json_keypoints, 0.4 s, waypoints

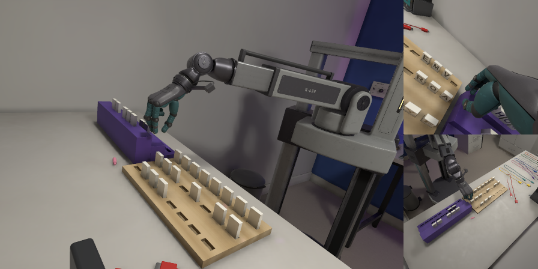R 637 -391 943, 6 -2 -100, 96 -28 7, 18, tips 15 31 122, 24 64 123, 6 64 123, -9 31 78, -18 32 69. Base. Camera 1192 92 1200, -81 -49 -33, -56 81 17
{"arm": {"points": [629.6, -387.9, 1062.6, 618.7, -385.3, 941.6, 655.3, -396.3, 944.1], "thumb": [15.1, 30.9, 121.7], "index": [23.6, 64.2, 122.6], "middle": [6.1, 64.3, 123.4], "ring": [-9.0, 31.4, 77.8], "little": [-18.3, 31.6, 69.4]}, "base": [0.0, 0.0, 0.000]}

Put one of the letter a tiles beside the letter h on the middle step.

{"arm": {"points": [648.6, -361.2, 1013.1, 634.6, -356.6, 892.4, 671.6, -368.7, 894.0], "thumb": [15.2, 30.7, 121.7], "index": [23.6, 64.1, 122.6], "middle": [6.0, 63.6, 123.4], "ring": [-9.1, 31.4, 77.8], "little": [-18.3, 32.6, 70.5]}}
